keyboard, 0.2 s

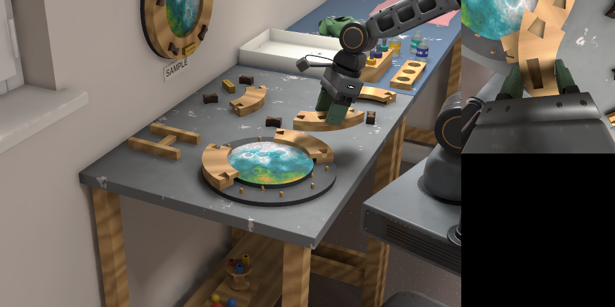R 225 649 1422, -30 95 -6, -23 -1 97, 57. Base. Camera 749, 0 47 88, 100 1 0

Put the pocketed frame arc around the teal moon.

> a11 s47 q15 x12
